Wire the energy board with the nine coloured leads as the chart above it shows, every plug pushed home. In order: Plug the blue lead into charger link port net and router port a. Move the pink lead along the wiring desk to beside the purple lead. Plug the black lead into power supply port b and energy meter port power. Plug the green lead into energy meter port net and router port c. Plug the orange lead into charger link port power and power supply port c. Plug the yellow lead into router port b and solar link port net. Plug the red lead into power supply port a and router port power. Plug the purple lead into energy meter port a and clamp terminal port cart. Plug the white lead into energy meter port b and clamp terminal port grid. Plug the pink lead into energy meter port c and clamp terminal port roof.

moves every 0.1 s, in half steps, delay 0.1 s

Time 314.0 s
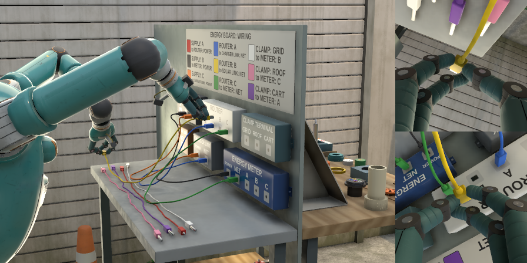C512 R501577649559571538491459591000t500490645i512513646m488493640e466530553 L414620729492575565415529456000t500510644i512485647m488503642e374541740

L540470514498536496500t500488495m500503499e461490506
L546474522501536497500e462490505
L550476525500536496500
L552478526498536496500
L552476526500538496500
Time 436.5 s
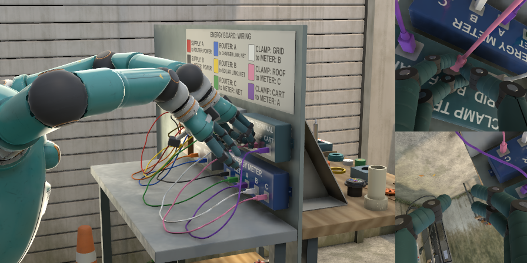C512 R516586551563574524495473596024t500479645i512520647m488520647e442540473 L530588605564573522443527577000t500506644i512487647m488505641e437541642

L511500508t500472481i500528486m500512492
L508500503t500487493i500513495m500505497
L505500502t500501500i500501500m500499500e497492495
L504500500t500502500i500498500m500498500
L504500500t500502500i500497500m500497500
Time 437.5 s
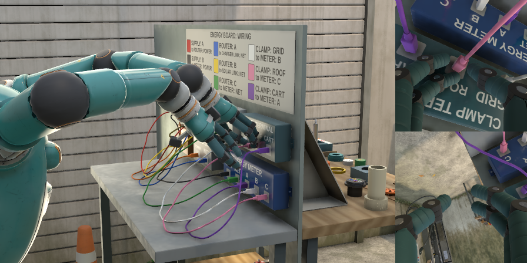C512 R516586551563574524495473596024t500479645i512520647m488520647e442540473 L530588604565573523442527577017t500517644i512478647m488489644e436540641

L492492497i500502500m500494502
L487486495t500501501
L476476491
L468468489m500499500
L465464488m500499500
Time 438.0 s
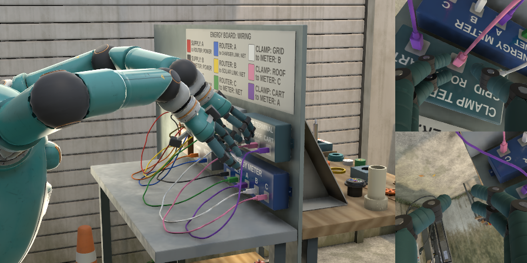C512 R516586551563574524495473596024t500479645i512520647m488520647e442540473 L526583602565573523443527577023t500521646i512480647m488481647e435537642

L470470488
L481482493
hold
hold
hold
R493496514499502503500t500492500i500508500m500508500 L483500506t500508500i500492500m500492500
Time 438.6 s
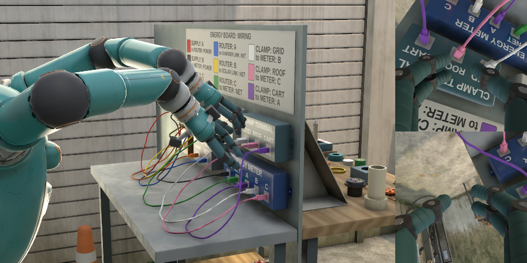C512 R516586551563574524496473596024t500479645i512520647m488520647e442540473 L520578601565573523442527577023t500521646i512480647m488480647e433531644

R484490532t500483500i500516500m500516500 L461500512499500503500t500517500i500484500m500483500
R473482555497500504500t500477500i500524500m500523500 L435500522497500504500t500524500i500477500m500476500e481466553
R462478574496500506500t500474500i500526500m500526500e534454548 L414502528498498505500t500526500i500474500m500473500e474458561
R455474583497500508500e536442561 L407498538499498507500
R455472588497500508500i500511499m500511499 L411494547497500508500t500510499
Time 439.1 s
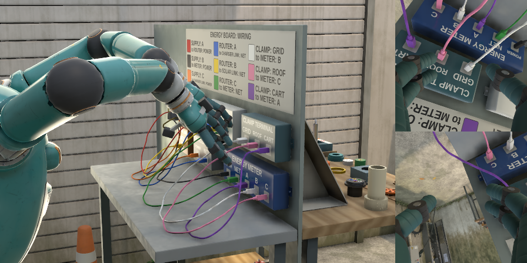C512 R511583562560577522497474597069t500456646i512542647m488542647e448534480 L507578605563574522442527577068t500544646i512459647m488458647e429525654

R457474587497500508500 L426494564497500508500
R457474587497500508500e534460577 L442492583497498508500
R455474588498500510500e531464578 L449488593497498508500i500499500
R455474588498500510500e524462582 L452486594
R455472588499498507500e514460586 L453486596498498505500
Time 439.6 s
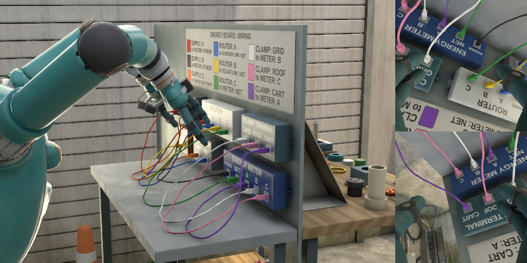C512 R498575586554582519500477597090t500446646i512553647m488553647e457521501 L488576624558579520440525576089t500553645i512448647m488447647e418519677

R455474586497498508500e508462587 L454486595497498508500
R457476582497500508500e504468587 L454488595497500508500
R462476578498500505500e506480582 L454488595499500507500
R468480559498500505500e510496562 L454486595499498507500
R480488538e508502540 L454486593497498508500
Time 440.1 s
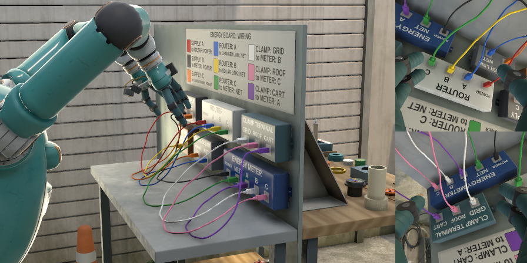C512 R487568609548586517501480598090t500446646i512553647m488553647e460511525 L475572651554582519438523575089t500553645i512448647m488447647e400520701

R493496517 L454486593497500508500
R498498505 L454484593498500505500
L455486592498498505500e418524541
L457488587499498507500e423518530
L467490566
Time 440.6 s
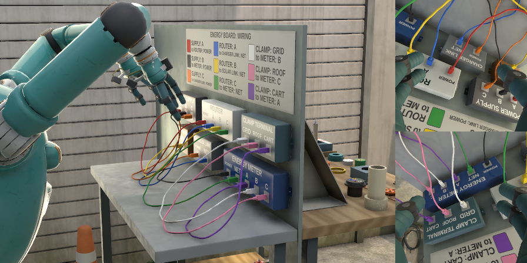C512 R484566615547587517501480598090t500446646i512553647m488553647e461512531 L462568677549585517436522574089t500553645i512448647m488447647e377526716

L479494543499500503500
L491498522
hold
hold
hold
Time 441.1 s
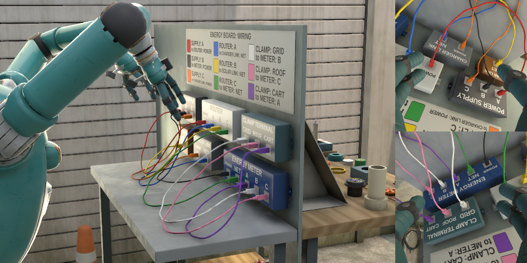C512 R484566615547587517501480598090t500446646i512553647m488553647e461512531 L456567688547587517436521574089t500553645i512448647m488447647e367529719

hold
hold
hold
hold
hold
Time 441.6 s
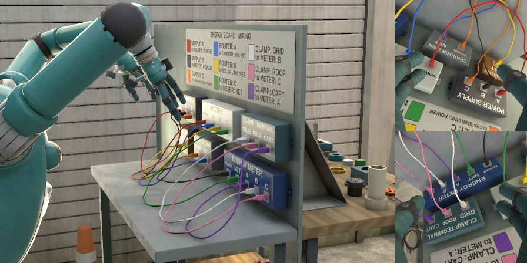C512 R484566615547587517501480598090t500446646i512553647m488553647e461512531 L456567688547587517436520574089t500553645i512448647m488447647e368529719

hold
hold
hold
hold
hold
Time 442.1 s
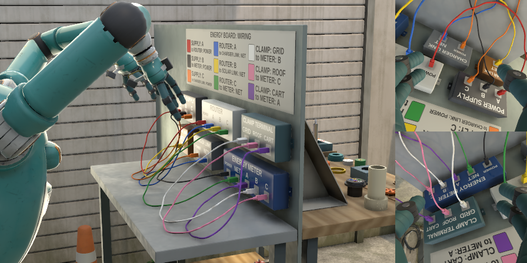C512 R484566615547587517501480598090t500446646i512553647m488553647e461512531 L456567687547587517436520574089t500553645i512448647m488447647e368529719

done
